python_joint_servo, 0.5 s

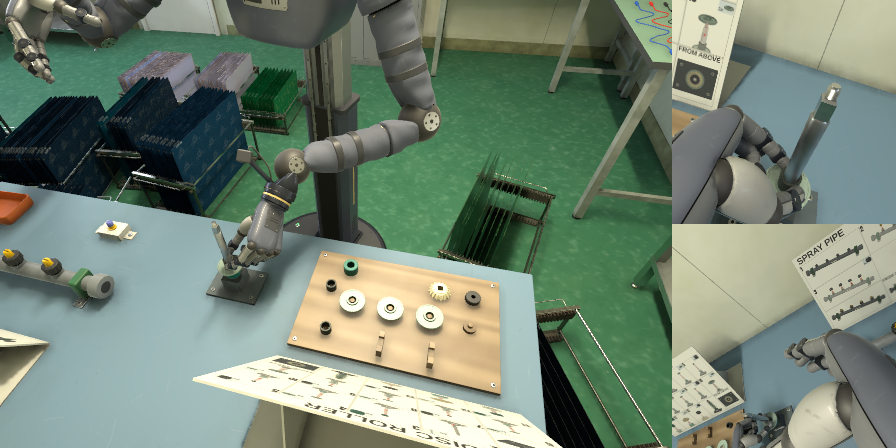R joints 46 41 -21 122 -110 78 -86, 510 -100 436, -1 90 -44, 93 -15 -33, 96, tips 15 -12 123, 21 106 124, 4 106 125, -13 107 122, -28 104 102. L joints 2 28 -29 106 -15 -46 111, 549 171 78, 54 -54 -65, -71 -71 0, 9, tips 16 -29 124, 16 -61 125, 7 -45 63, -10 -43 56, -22 -42 51. Torso joints 851. Base. Camera 840 617 676, -57 -38 -73, -51 86 -4
right.servo_j([0.799, 0.723, -0.372, 2.132, -1.915, 1.358, -1.494])
right.gripper.move(0.096)
right.move_thumb(0.015, -0.012, 0.123)
right.move_index(0.021, 0.106, 0.124)
right.move_middle(0.004, 0.106, 0.125)
right.move_ring(-0.013, 0.107, 0.122)
right.move_little(-0.028, 0.104, 0.102)
left.servo_j([0.032, 0.484, -0.508, 1.843, -0.260, -0.799, 1.939])
left.gripper.move(0.009)
left.move_thumb(0.016, -0.029, 0.124)
left.move_index(0.016, -0.061, 0.125)
left.move_middle(0.007, -0.045, 0.063)
left.move_ring(-0.010, -0.043, 0.056)
left.move_little(-0.022, -0.042, 0.051)
torso.move(0.851)
base.move(0.000, 0.000, 0.000)

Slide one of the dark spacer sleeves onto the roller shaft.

right.servo_j([0.800, 0.723, -0.373, 2.134, -1.916, 1.359, -1.491])
left.servo_j([0.004, 0.505, -0.490, 1.891, -0.250, -0.832, 1.940])
left.gripper.move(0.014)
left.move_thumb(0.016, -0.025, 0.124)
left.move_index(0.016, -0.064, 0.126)
left.move_little(-0.021, -0.042, 0.051)
